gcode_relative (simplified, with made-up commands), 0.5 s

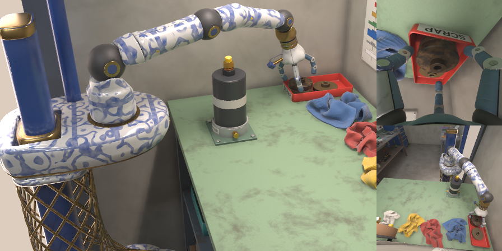R 750 246 65, 31 7 -95, 29 94 17, 104, tips 0 -61 147, 52 29 147, -52 29 147. Base. Camera 55 -1477 926, 13 86 -49, 98 -19 -7

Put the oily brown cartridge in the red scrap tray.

G91 G1 X-12.5 Y-3.2 Z35.6 A0.0 B0.0 C0.0 S104.6
